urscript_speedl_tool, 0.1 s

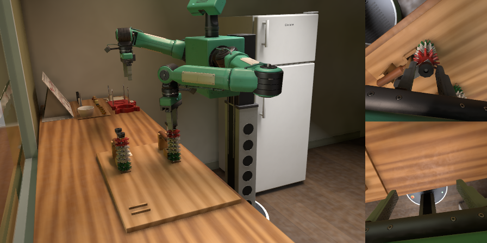R -295 270 1703, 0 100 0, -32 0 95, 110. L -55 403 1263, 2 100 0, -37 1 -93, 37. Base. Camera 580, -1 30 96, 100 4 0

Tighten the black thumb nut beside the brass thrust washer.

speedl(in_tool([0.000, 0.000, 0.000, 0.00, 0.00, 0.00]), a=5) # right
rq_move(0) # right
speedl(in_tool([0.000, 0.000, 0.000, 0.00, 0.00, -2.07]), a=5) # left
rq_move(170) # left
set_base([0.000, 0.000, 0.00])
